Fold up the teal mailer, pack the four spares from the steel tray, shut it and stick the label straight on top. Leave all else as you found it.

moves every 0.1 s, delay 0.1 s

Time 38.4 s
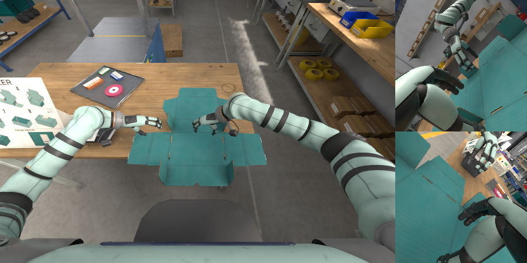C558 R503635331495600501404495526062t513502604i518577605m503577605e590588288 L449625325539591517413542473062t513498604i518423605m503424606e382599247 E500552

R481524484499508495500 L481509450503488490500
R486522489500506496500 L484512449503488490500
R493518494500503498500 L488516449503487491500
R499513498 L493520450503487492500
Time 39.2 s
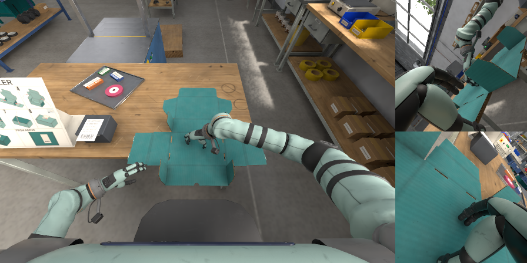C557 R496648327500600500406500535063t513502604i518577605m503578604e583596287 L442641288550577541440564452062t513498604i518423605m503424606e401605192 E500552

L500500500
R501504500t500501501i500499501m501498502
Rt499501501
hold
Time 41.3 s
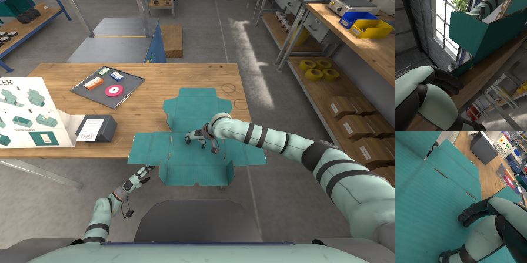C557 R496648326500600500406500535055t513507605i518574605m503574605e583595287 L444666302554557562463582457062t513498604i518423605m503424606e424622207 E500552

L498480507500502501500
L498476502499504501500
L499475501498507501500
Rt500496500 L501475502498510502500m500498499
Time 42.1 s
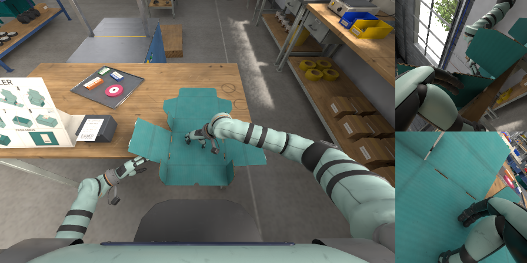C557 R496648327500600500406500535055t513506605i518574605m503574605e583595287 L446647305565563542447577465062t513498604i518423605m503424605e406617212 E500552

L515482507500516501500
L518485505500514500500
L520488503500511500500
L522491503500509500500
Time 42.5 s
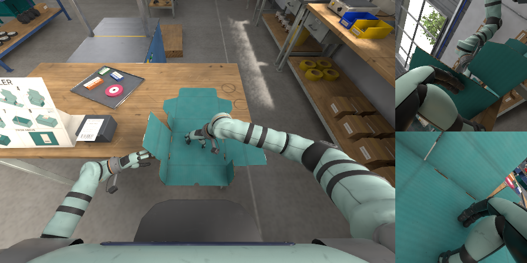C557 R496648326500600500406500535055t513506605i518574605m503573605e583595287 L453641307572564528440577477061t513498604i517426606m503423605e400616222 E500552

L523494505500509500500i501496499m500501500
L518497505500507500500
L508498503500504500500i501495499e498499510
L493501498500498500500e496497496
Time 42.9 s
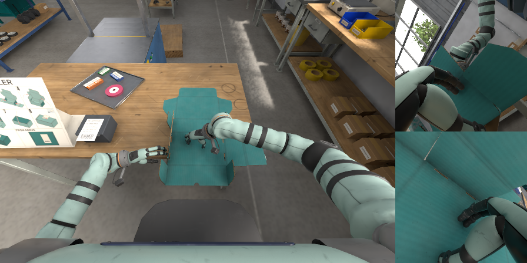C557 R496648326500600500406500535055t513506605i518574605m503573605e583595287 L460640308574564520438577483062t513498604i518424605m503423605e400616229 E500552

L474508493500491500500i500496500
L465513486500489500500
L468516479501493499500i500500501
L480518471501498498500
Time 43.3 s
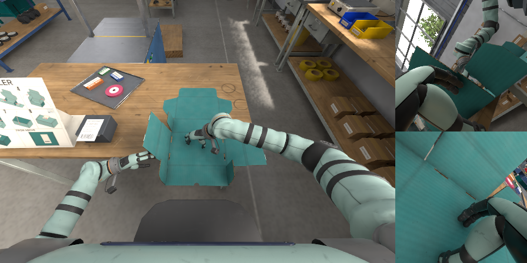C557 R496648327500600500406500535055t513506605i518574605m503574605e583595287 L447646303572563529441577476063t513498604i518421605m503423605e399615219 E500552

L495519462501504497500i500502500
L507525463501507497500i500502500
L514536473501508497500i500502500
L519538486501507497500
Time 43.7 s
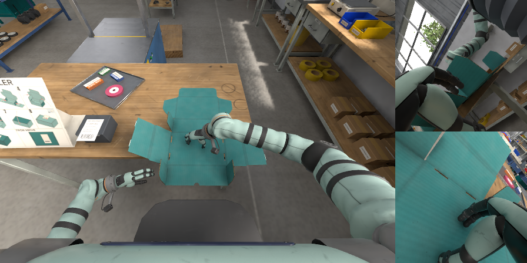C557 R496648327500600500406500535055t513506605i518575605m503574605e583596287 L449658288577559524444581482062t513498604i518423605m503423605e404616214 E500552

L524530496501506498500
L529517499
L532505500
L527493499
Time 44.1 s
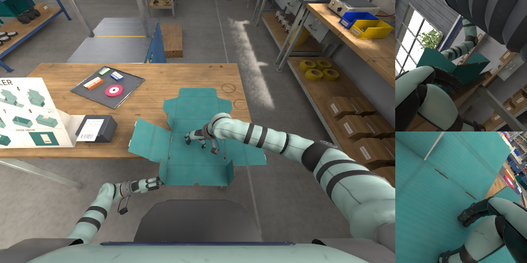C557 R496648326500600500406500535055t513506605i518574605m503574605e583595287 L461667287580557521445582486062t513498604i518424605m503423605e412621218 E500552

L514483497
L505476497500501500500
L502473499
L502473502m500494500e489494493
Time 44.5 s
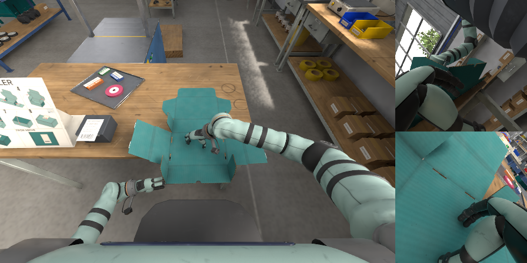C557 R497648327500600500406500535059t512502605i518574605m503573605e583595287 L464658286579558520444582486059t513498604i518424605m503430605e411619213 E500552

L502473507m500492500
L501474512m500489500
L501476517m500488500
L502480520m500486500
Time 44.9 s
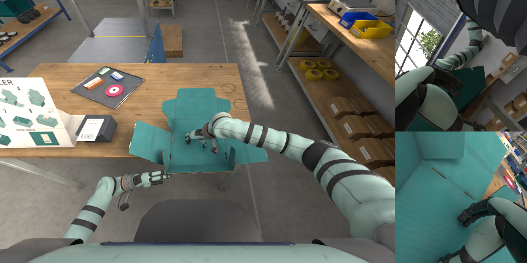C557 R497648327500600500406500535060t511502604i518574605m503574605e583595288 L465648291579557520444582486059t513498604i518424605m504429605e407618215 E500552

L502484523m500487499
L501488520m499491499
L500494510
L496502497499499502500
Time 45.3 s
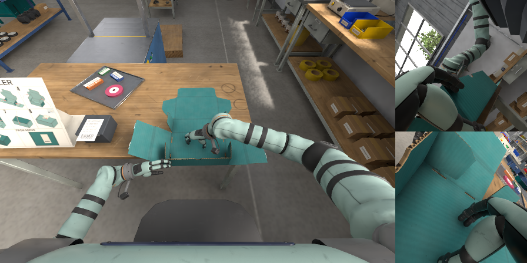C557 R496648327500600500406500535060t512502605i518575605m503575605e583596287 L465644297580557520444582487064t513498604i518424605m505420605e405618220 E500552

L491510483498499507500m497497499
L488515475497499510500m497500500
L487517473496500511500m497503500
R501499499 L489513479497500508500m498504500
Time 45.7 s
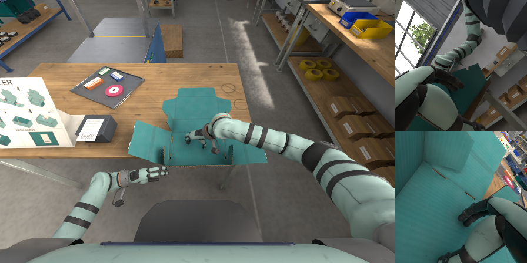C557 R496648327500600500406500535060t512503605i518575605m503575605e583596287 L460650288571568518434573483065t513498604i518424605m503418605e402615212 E500552

R501490499 L495505490499500504500m500504500
R501486499i500501500 Lm501504501
R501491499
hold
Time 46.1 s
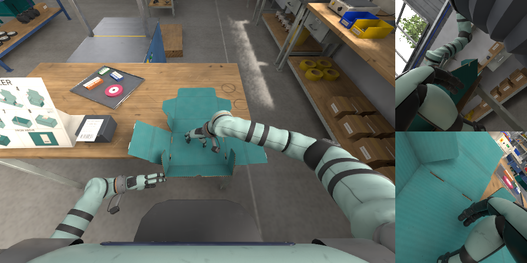C558 R497645326501600500406501535061t513503605i518576605m503576606e584594288 L458652285569571518432571482062t513498604i518424605m503422605e401614209 E500552

Lm501501500
R500498499
hold
R502497500t500502500i500497500m500497500 L498497500
R507490504501498500500t500507500i500492500m500492500 L487483504498499504500
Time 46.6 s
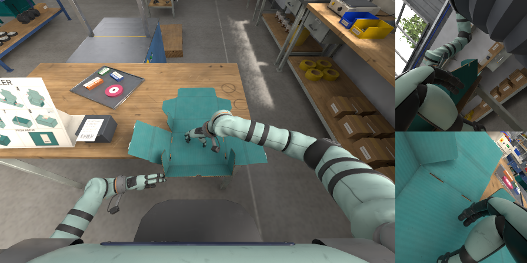C557 R497645326501600500406501535061t513503605i518576605m503576606e584593288 L458652285569571518432571482062t513498604i518424605m504423605e401614209 E500552

R513482508502495500500t500511500i500488500m500488500 L477468509497499509500
R517479511502494500500t500511500i500489500m500490500 L479459513497499511500
R519481512501494500500t500504500i500495500 L488455517497498510500
R521482512501494500500t500503500i500497500 L502456522497498510500
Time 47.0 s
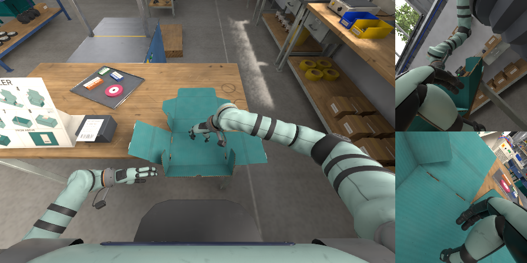C557 R503637330501600502404500528038t513513605i518564605m503564606e590587290 L450638290558580515423560478062t513498604i518424605m504423605e387605213 E500552

R521483512502494500500t500500499 L515460525497498510500
R521484513502494500500t500505499i500495499m500497499 L526467527497498510500
R522486514501494500500t500501500i500499500m500499500 L533474527497499510500
R522486514501494500500t500501500i500501500 L538482528497499510500e506500561
